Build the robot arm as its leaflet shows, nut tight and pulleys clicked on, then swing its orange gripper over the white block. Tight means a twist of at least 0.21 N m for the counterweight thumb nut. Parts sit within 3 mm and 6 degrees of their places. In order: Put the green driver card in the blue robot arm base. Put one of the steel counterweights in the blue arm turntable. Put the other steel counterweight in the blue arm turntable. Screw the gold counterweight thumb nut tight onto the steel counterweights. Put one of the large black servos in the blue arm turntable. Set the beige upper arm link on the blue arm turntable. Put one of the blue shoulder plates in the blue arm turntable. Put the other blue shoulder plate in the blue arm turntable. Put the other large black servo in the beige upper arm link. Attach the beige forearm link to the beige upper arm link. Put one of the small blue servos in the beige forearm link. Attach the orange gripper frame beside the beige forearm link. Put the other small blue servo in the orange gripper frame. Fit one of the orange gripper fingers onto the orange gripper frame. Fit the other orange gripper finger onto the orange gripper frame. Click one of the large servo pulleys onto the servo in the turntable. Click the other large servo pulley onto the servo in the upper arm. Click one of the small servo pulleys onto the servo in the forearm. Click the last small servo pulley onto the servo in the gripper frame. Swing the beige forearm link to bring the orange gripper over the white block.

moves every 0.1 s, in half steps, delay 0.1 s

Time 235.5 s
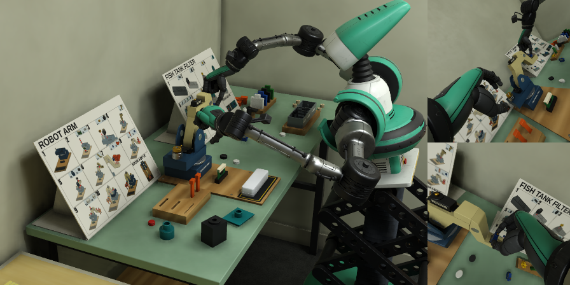C524 R503676736493597478410503543009t516531624i516564625m507545563r490543556l478542551e591637795 L500667647473581552537558428043t515482624i524424625m506424625r490460566l479461560e594671583

hold
R500500500
R500504502498500502500t499507498
R500506502
R500506502498498502500
R500506500
R500508500
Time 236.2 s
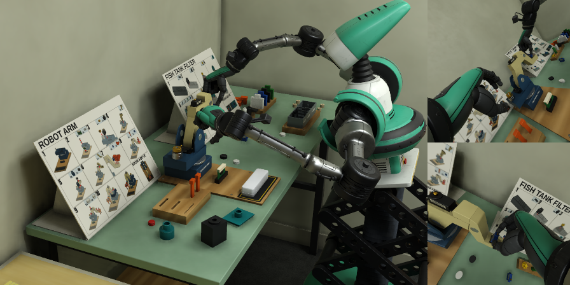C524 R502677737492597477409503542009t515531624i516564625m507545563r490543556l478542551e591637796 L500667647473581552537558428043t515482624i524424625m506424625r490460566l479461560e594671583

R502508500
R502506500
R500506500
R500508500
R500510500
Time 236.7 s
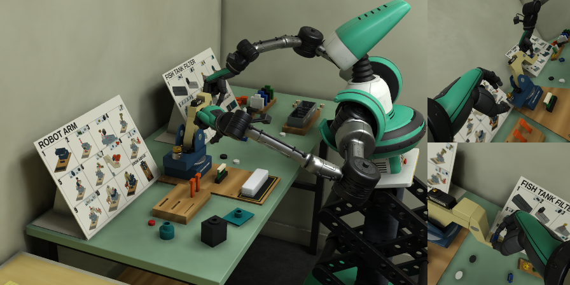C524 R502678737492597477409502542009t515531624i516564625m507545563r490543556l478542551e591638797 L500667647473581552537558428043t515482624i524424625m506424625r490460566l479461560e594671583

R500498500
hold
hold
hold
hold
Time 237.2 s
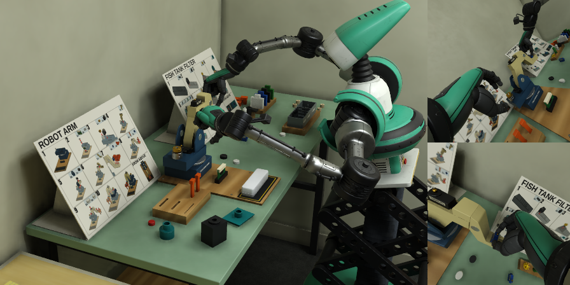C524 R502679737492597477409503542009t515531624i516564625m507545563r490543556l478542551e591638797 L500667647473581552537558428043t515482624i524424625m506424625r490460566l479461560e594671583

hold
R500490502
R502482502t501507498i500494499
R502482500
hold
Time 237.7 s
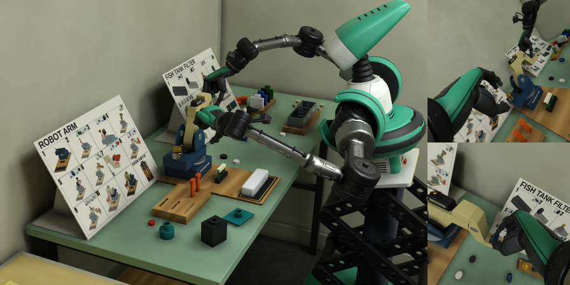C524 R502676737492597477409502542009t515531624i515565625m507545563r490543556l478542551e591638797 L500667647473581552537558428043t515482624i524424625m506424625r490460566l479461560e594671583

R500496500
R500498500t501507498i501492498
hold
hold
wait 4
R502502498500500502500
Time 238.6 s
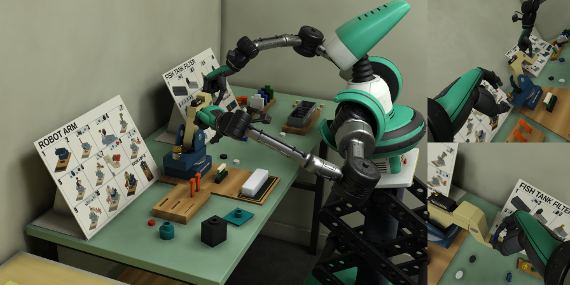C524 R503676737492597477409502542008t515531624i515565625m507545563r490543556l478542551e591638796 L500667647473581552537558428043t515482624i524424625m506424625r490460566l479461560e594671583

R502504498499498506500
R502506498501496508500
R500508500501496508500
R502508498499496506500
R500508500
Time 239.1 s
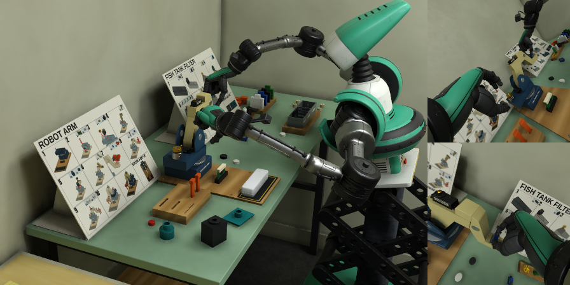C524 R503677736488597477408498539008t515531624i515565625m507545563r490543556l478542551e592638798 L500667647473581552537558428043t515482624i524424625m506424625r490460566l479461560e594671583

R500506500
R500506500
R500506500
R500508500
R500510500
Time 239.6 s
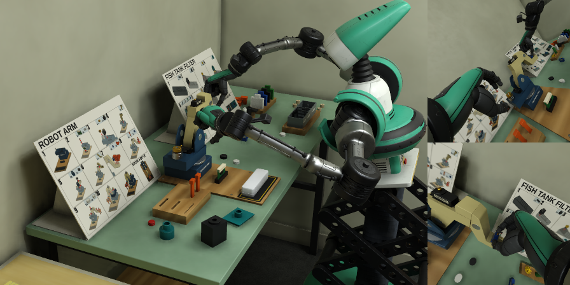C524 R503679736487596476408497539009t515531624i515565625m507545563r490543556l478542551e593639799 L500667647473581552537558428043t515482624i524424625m506424625r490460566l479461560e594671583

R500508500
R500508500
R500508498
R502508498
hold
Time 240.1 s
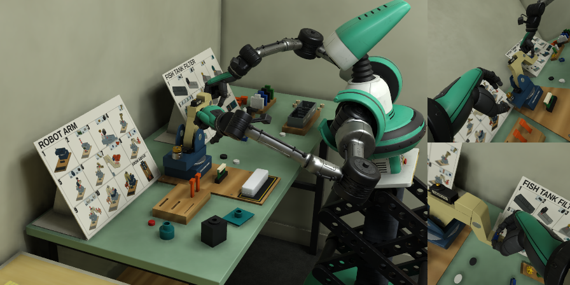C524 R502681736487596476408497539009t515531624i515565625m507545563r490543556l478542551e592640799 L500667647473581552537558428043t515482624i524424625m506424625r490460566l479461560e594671583

R500502500
R500500500
hold
hold
R500500500
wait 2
Rt500505499i501494499
Rt500501500i500498500
Rt500499500i500501500
Rt500499500i500501500
Rt500498500i500502500
Rt500498500i500502500
Rt500498500i500502500
hold
Rt500498500m500499505r500499502l500500502
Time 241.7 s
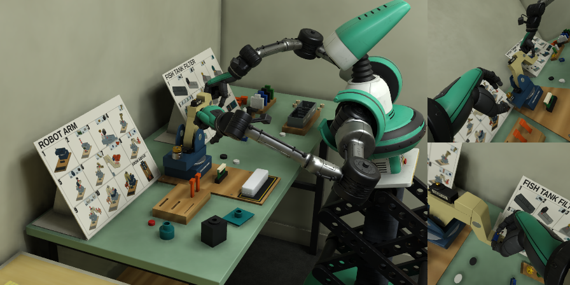C524 R503681736487596476408497539014t515528624i515568625m507545563r490543556l478542551e592641799 L500667647473581552537558428043t515482624i524424625m506424625r490460566l479461560e594671583

Rt500497500m500498507r500498506l501498505
R500494500m500499509r500498504l501497505
R500480500m500498504r500498506l501498505
R500460500m500500502r500499505l500500503
R500444500m499500502l500500503
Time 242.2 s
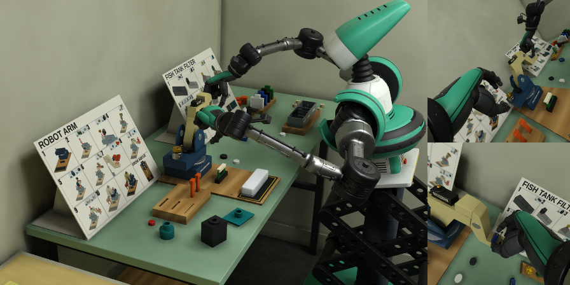C524 R502679736487596476408497539016t515525624i515569625m507542571r490540562l479539557e592640799 L500667647473581552537558428043t515482624i524424625m506424625r490460566l479461560e594671583

R502446500
R502486500r500500501
R500528500m500501502r500500501
R500536500
hold
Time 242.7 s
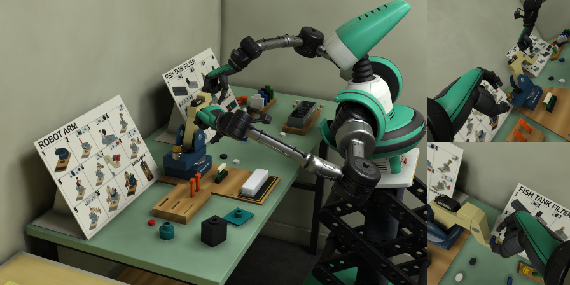C524 R503675736487596476408497539016t515525624i515569625m506543573r490540566l479539559e592639798 L500667647473581552537558428043t515482624i524424625m506424625r490460566l479461560e594671583

hold
hold
hold
Rt500498501i500503501m500500501
Rt500490502i500512502m499502513
Rt500477502i504525501m499512534
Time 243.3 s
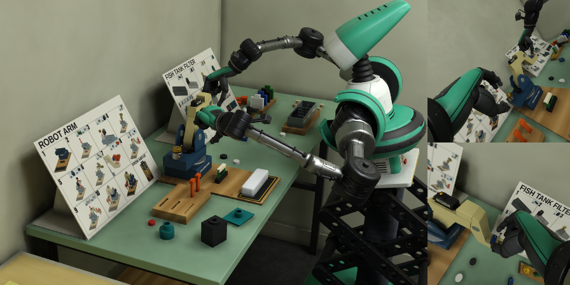C524 R503676736487596476408497539017t515524624i515570626m506543574r490540566l479539559e592640799 L500667647473581552537558428043t515482624i524424625m506424625r490460566l479461560e594671583

Rt500471499i504527499m498542547
Rt500473497i505521498m500555536
Ri506513497m501548517
Rm502527502
Rm501511499
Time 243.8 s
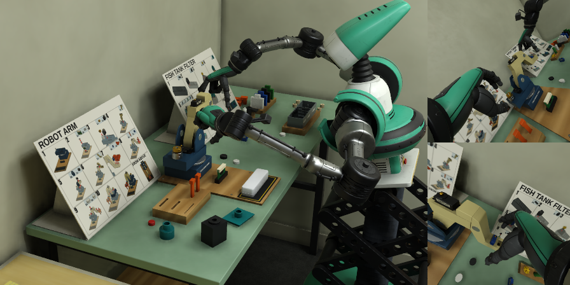C524 R503676736487596476408497539094t515490624i521602625m505595626r490540566l479539559e592640799 L500667647473581552537558428043t515482624i524424625m506424625r490460566l479461560e594671583

hold
Ri500499501m500499500
R508504527502496500500t500505501i500490501m500493500e515496520
R519514567506490503500t500511501i500484501m500488500e542506550
R529520601508484503500t500512501m500488500e561516571
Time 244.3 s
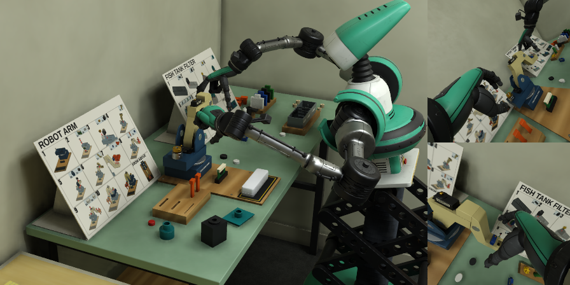C524 R503676737487596477408497538096t515489623i524602625m506603625r490540566l479539559e593639800 L500667646473581552537558428043t515482624i524424625m506424625r490460566l479461560e594671583

R533522611508480503500t500513500i500489500m500488500
R532520609511476506500t500512500i500488500m500488500
R532522603513470506500t500512500i500488500m500488500
R529520597515466506500t500512500i500488500m500488500e570530550
R526518590515466506500t500511500i500493500m500488500e565522539
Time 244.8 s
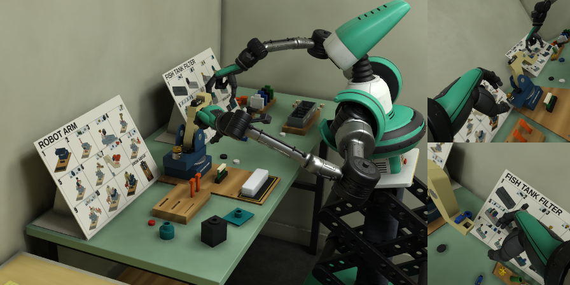C524 R510682764487598483402490520058t515509624i524580625m506583625r490540566l479539559e610646817 L500667647473581552537558428043t515482624i524424625m506424625r490460566l479461560e594671583

R524516580515466506500t500510500i500495500m500495500
R522516574515464506500t500504500i500496500m500495500
R521516567515464506500t500503500m500497500
R519514565515464508500t501500500i500499500m500499500
R520512561515464508500t501505499i500497499m500498499r500500499l500500499
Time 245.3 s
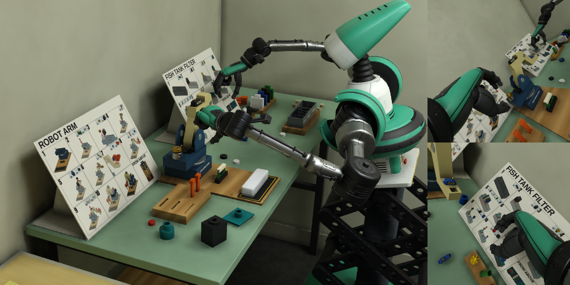C524 R516686784485599493402484488036t515520624i524571625m506572625r490540566l479539559e624652825 L500667647473581552537558428043t515482624i524424625m506424625r490460566l479461560e594671583

R518512559517464508500t500502500i499500500m500499500r499500500l500500501
R519512557517466506500t500503500i500499500r500500499l501500500
R519514557517466506500t500505499i500497500m500497500r500500498l501500499
R518512559515464506500t500500501i500501500m500500501r500500501l501500500e520508505
R519514557515464506500t500499500m500501500r500500501l500500501
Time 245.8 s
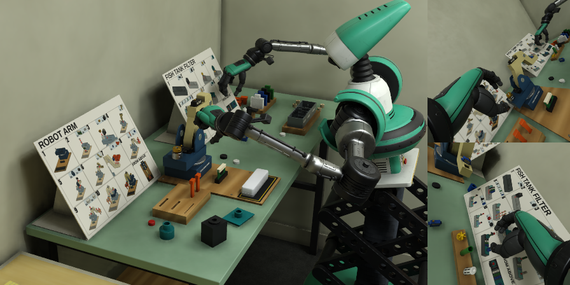C524 R520690800480598502411482457030t515525624i524569625m506570625r490540565l479539559e632657828 L500667647473581552537558428043t515482624i524424625m506424625r490460566l479461560e594671583

R519512557515464506500
R520514559517464506500t500499500
R520514563517464508500
R519516565515464508500
R521518569515464506500
